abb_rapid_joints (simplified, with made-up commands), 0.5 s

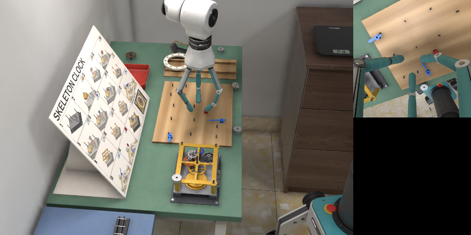R joints 104 38 -105 91 -83 80 30, 561 -121 85, 1 1 -100, -93 -37 -1, 37, tips 0 -25 199, 22 13 200, -21 13 199. Torso joints 303. Base. Camera 770 931 946, -10 -76 -65, -99 15 -2
MoveAbsJ [103.5,38.1,-105.5,90.8,-83.0,79.7,29.6], v10, fine, tool0;
g_MoveTo 37.3;
Set_thumb [0.0,-25.2,199.4];
Set_index [21.8,12.7,199.5];
Set_middle [-21.3,12.7,199.2];
Set_torso [303.1];
Set_base [0.0,0.0,0.0];

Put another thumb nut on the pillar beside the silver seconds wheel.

MoveAbsJ [104.6,60.5,-108.3,102.4,-87.2,80.1,12.4], v300, fine, tool0;
g_MoveTo 36.9;
Set_thumb [0.0,-25.4,199.1];
Set_index [21.8,12.9,199.5];
Set_middle [-21.0,11.9,199.3];
Set_base [-0.1,-0.1,0.0];
